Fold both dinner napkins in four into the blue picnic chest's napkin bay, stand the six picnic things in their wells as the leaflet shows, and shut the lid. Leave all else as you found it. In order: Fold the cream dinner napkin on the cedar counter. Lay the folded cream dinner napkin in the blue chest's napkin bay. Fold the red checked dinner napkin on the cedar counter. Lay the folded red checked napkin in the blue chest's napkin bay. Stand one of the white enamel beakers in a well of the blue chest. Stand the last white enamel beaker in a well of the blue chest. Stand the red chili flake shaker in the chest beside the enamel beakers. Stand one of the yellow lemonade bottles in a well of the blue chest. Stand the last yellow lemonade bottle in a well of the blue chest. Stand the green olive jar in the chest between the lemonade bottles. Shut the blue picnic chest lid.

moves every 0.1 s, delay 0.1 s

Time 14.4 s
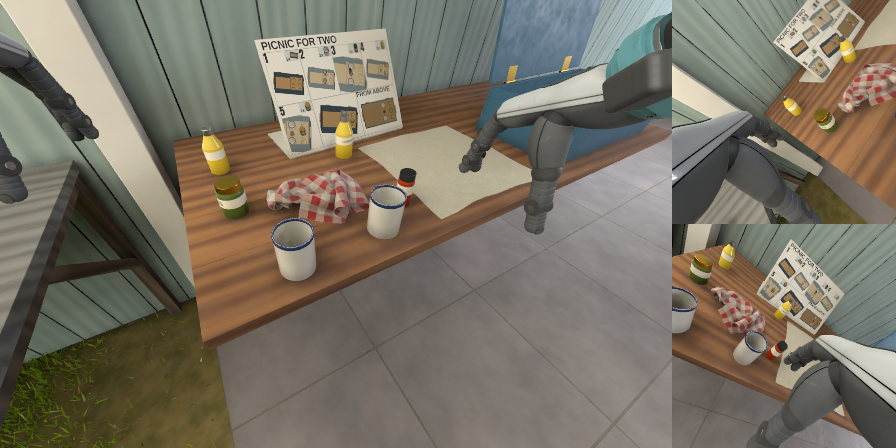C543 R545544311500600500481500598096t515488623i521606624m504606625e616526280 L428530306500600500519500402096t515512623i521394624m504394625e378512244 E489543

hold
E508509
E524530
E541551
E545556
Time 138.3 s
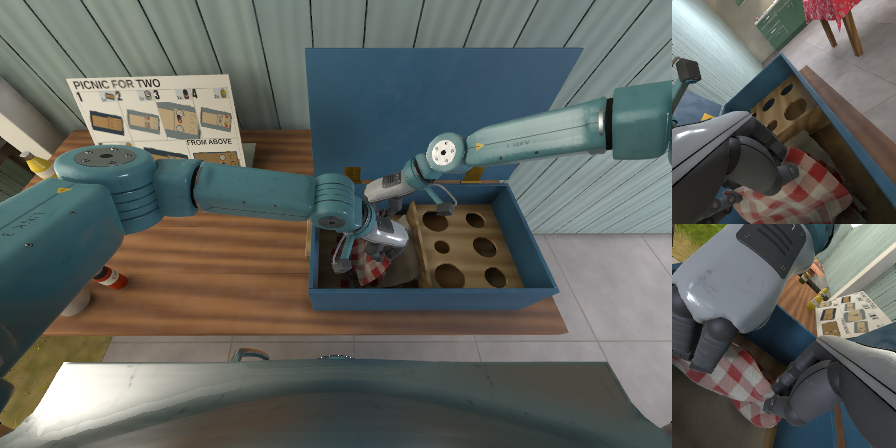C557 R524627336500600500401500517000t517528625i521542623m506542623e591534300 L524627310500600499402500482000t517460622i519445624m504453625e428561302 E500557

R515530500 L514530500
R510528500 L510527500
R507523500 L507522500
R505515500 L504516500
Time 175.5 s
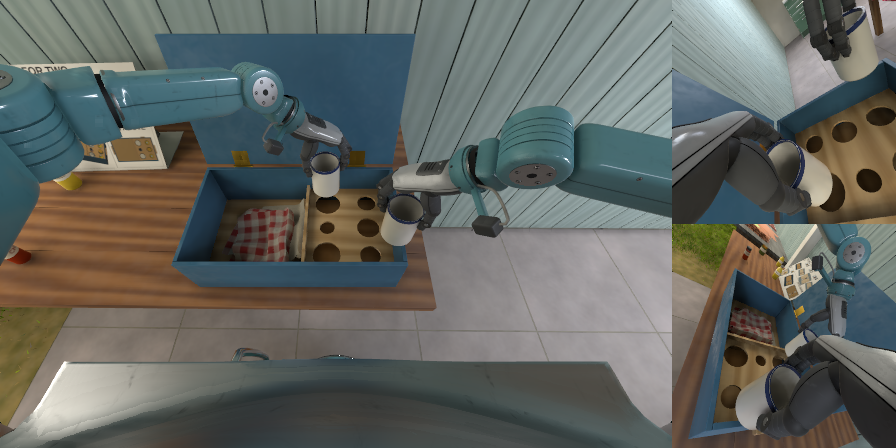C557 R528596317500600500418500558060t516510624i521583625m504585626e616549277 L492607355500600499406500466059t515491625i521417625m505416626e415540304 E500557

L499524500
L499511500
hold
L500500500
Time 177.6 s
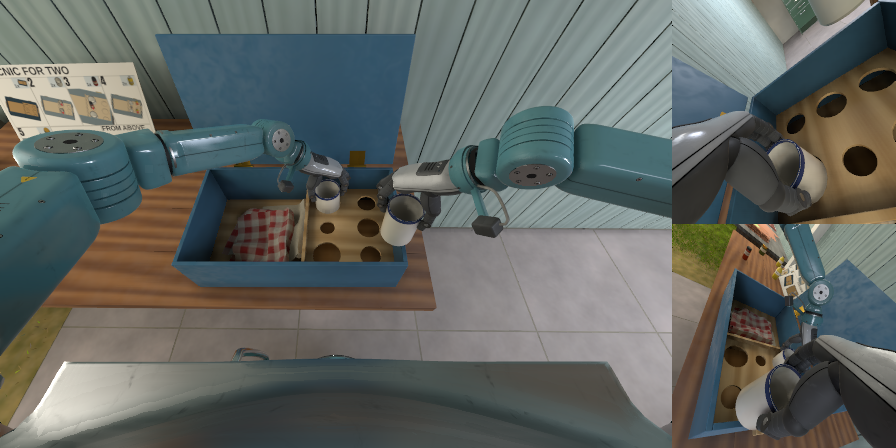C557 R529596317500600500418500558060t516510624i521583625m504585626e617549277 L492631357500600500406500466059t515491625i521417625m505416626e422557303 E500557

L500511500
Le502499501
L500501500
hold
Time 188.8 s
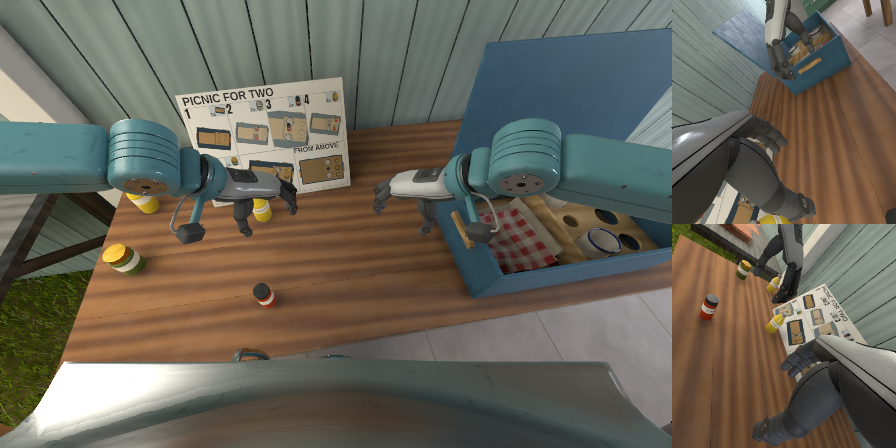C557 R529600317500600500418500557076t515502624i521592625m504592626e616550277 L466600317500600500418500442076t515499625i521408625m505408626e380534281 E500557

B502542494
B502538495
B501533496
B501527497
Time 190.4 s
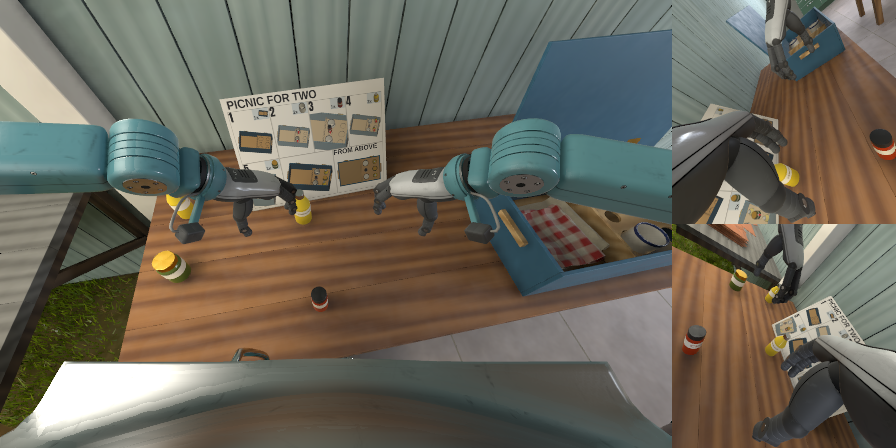C557 R528601317500600500418500557075t515502624i521592625m504592626e616550278 L465600317500600500419500442074t515498625i521408625m505409626e379534280 E500557

R478513486500492500500t500505500i500497500m500499500 L458509520500493500500t500493500i500504500m500502499
R476514484500492500500t500501500i500499500m500499500 L453510523500492500500t500499500i500503500m500503500
R475514484500492500500 L452509523500492500500t500497500
R475514484500491500500m500499500 L452509523500492500500t500501500i499500500m500501500
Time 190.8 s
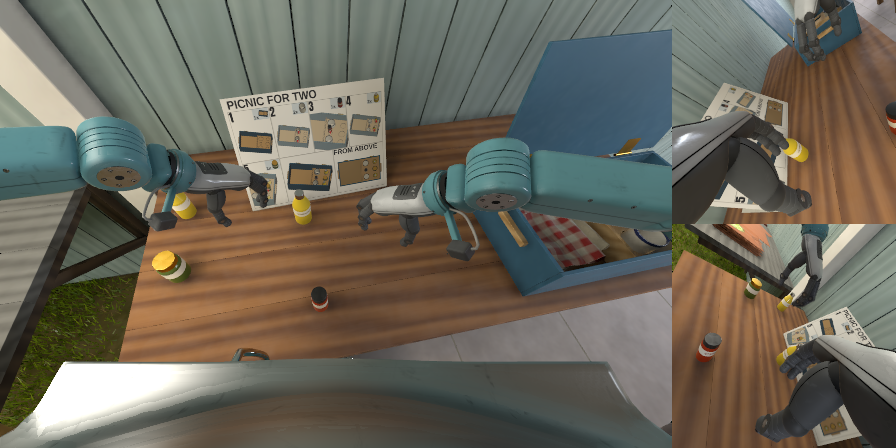C557 R520605311500600500412500548065t516508624i521587625m504588625e611554282 L449603325500600500425500434060t515490625i521416625m505414625e373535271 E500557

R475515484500491500500 L451510523500492500500t500495500i500503500m499500500e492499485
R476515484500491500500 L451510523500492500500t500499500i500501500m500501500
R476514484500492500500 L452509523500492500500t500498500i500502500m500502500
R475514484499492501500 L452509523500492501500t500494500i500505500m500505500
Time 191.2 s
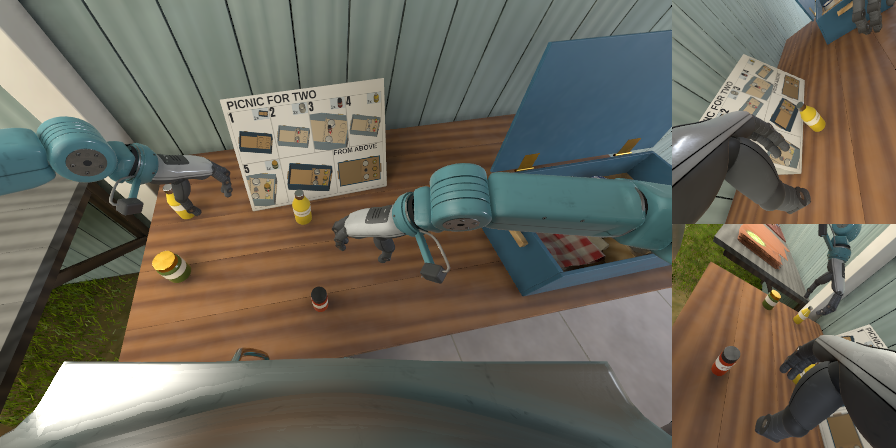C557 R509612305501600501407500536065t516507624i521587625m504587625e604560287 L429608335501600500433500426055t515488625i521419625m504417625e369535265 E500557

R475514484499491501500 L452509523501492501500t500500499i500500499m500501500
R476514483500491500500 L452509523501492500500t500501500i500499500
R475514484501492500500 L452510523500492500500
R475514484500492500500 L452509523500492501500
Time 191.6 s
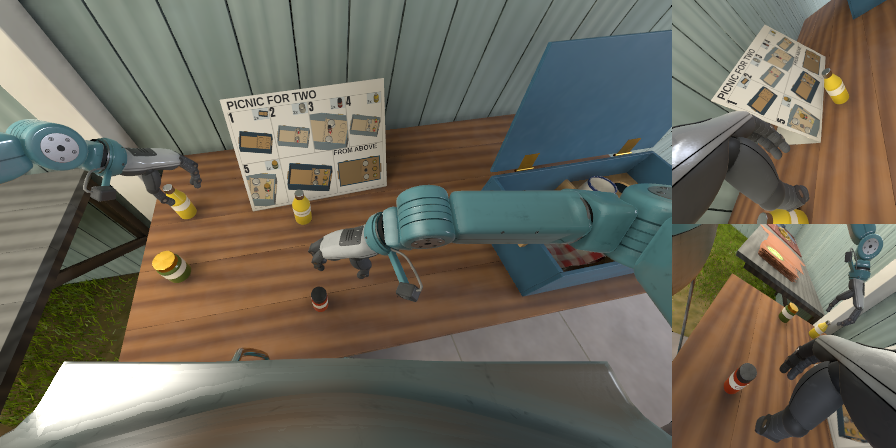C557 R499618298500600500403500524065t516507624i521587625m504587625e595566290 L408612344501600500442500419052t515486624i521420625m504419625e369538264 E500557

R477514485500492500500e478508508 L455509522500493501500
R482510488500493500500e483505506 L465507517501494500500e505504510
R488506492500495501500e488504503 L476505511501496500500
R494503496 L488501506
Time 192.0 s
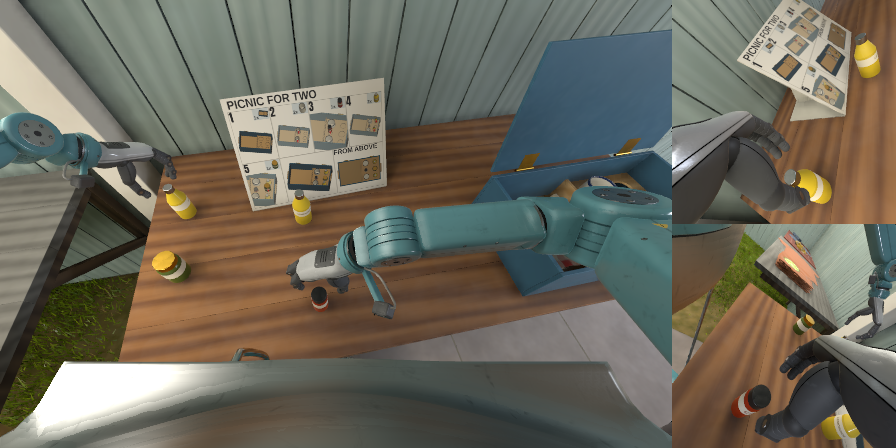C557 R489623291500600500401500513065t516507624i521587625m504587625e585570293 L390615353501600500450500413054t515488625i521419625m504419625e371540267 E500557

L497500502500499501500
R500500500 L500500500
hold
R501502500t500503500i500497500m500497500 L500502501t500497500i500503500m500503500
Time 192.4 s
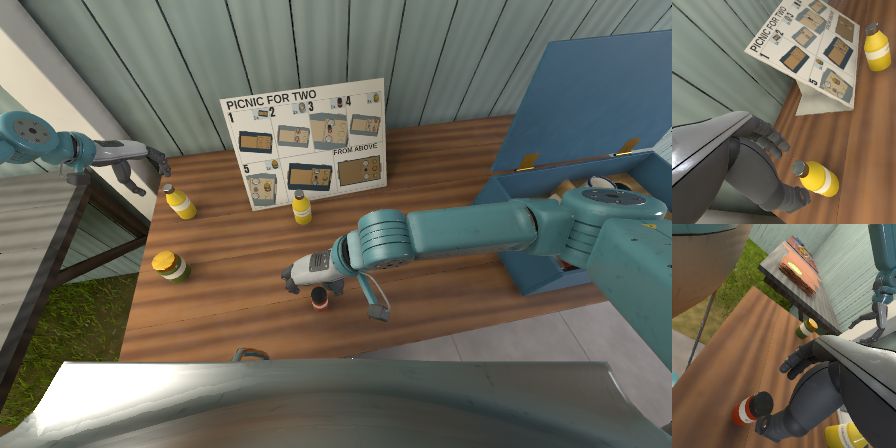C557 R488624290500600500401500511065t516507624i521587625m504587625e584570293 L387616354500600500452500412054t515488625i521419625m504419625e371541268 E500557

R501510501t500505500i500494500m500495500 L502510508t500495500i500505500m500505500
R501519502500501499500t500505500m500495500 L504518515i500505500m500505500
R500526502t500505500i500495500m500495500 L504523512t500495500i500505500m500505500
R500527501t500502500i500498500m500499500 L502522505t500496500i500504500m500504500
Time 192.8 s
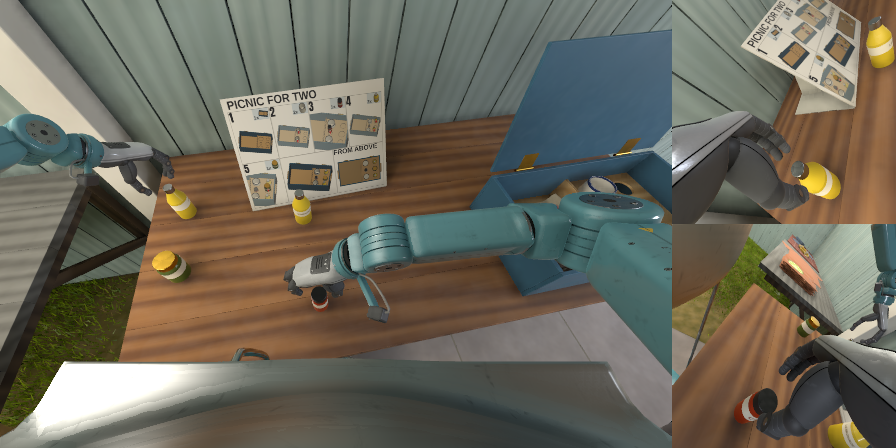C557 R488628291500600500401500512057t516511624i521582625m504583625e584572292 L388619358500600500452500412047t515484625i521423626m504423625e374543272 E500557

R500522499t500506500i500496500m500498500 L500516500t500499500i500502500m500501500
R500514499t499500500i500499500m500499500 L500510500t500494499i500504499m500502499
R500507500t500504500i500497500m500498500 L500505500t500499500i500501500m500501500
Rt500499500i500501500 Lt500495499i500504500m500502500
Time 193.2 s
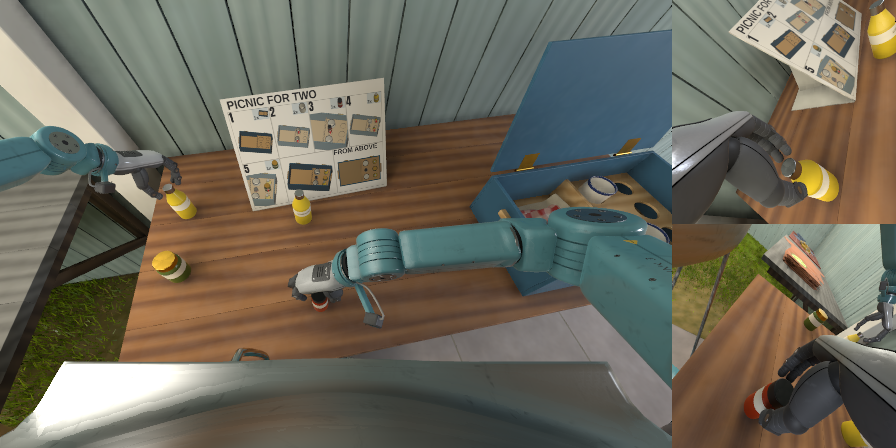C557 R488637291500600500401500512050t516515624i521578625m504580625e583576290 L388626359500600500452500412040t515481625i521426625m504426625e376548275 E500557

Lt500501500i500499500m500500501
L500500500i500499500
Rt500503500i500497500m500497500 Lt500499500i500503500m500503500
Rt500505500i500495500m500495500 Lt500496500m500506499
Li500505500m500506500
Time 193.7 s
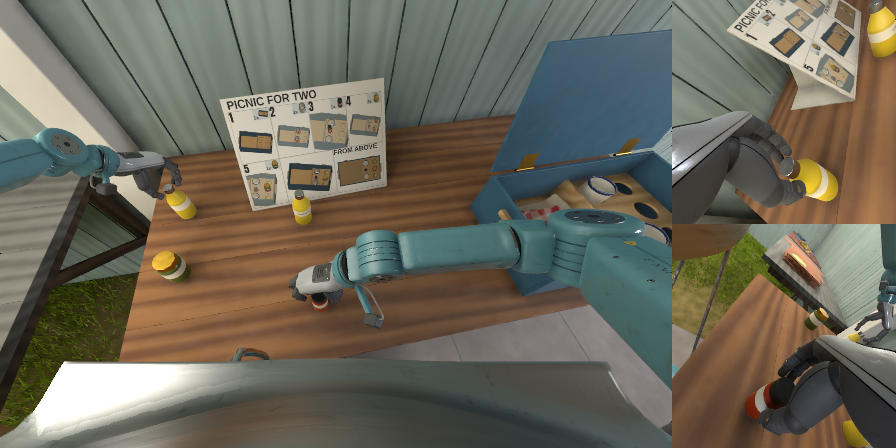C557 R488638291500600500401500512049t515515624i521579625m504579625e583577290 L388627359500600500452500412036t515479624i521428625m504427626e376548275 E500557

Rt500504500i500495500m500495500 Lt500496500i500505500m500505500
Rt500504500i500496500m500495500 Lt500497500i500505500m500505500
Ri500496500m500495500 Lt500497500i500505500m500505500
Rt499504500i500496500m500495500 Lt500497500i500505500m500505500
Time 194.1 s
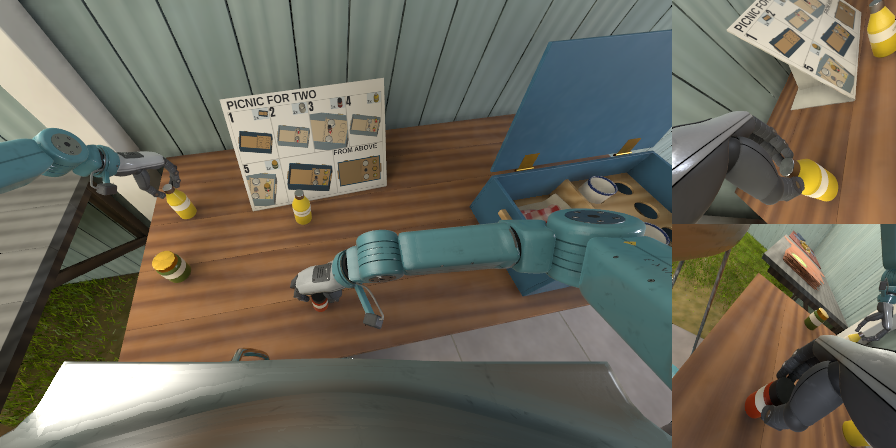C557 R488638291500600500401500512038t516520624i521572625m504573625e583577290 L388627359500600500452500412025t516474624i521434625m504434625e376548275 E500557

Rt499504500i500496500m500495500 Lt499496500i500500499m500505500
Rt500504500i500496500m500495500 Li500499500m500505500
Rt500501500i501500500m500499500 Lt499500500i500501500m500501500
Rt500506499i500498499m500499499 Lt500496499i500505500m500502499
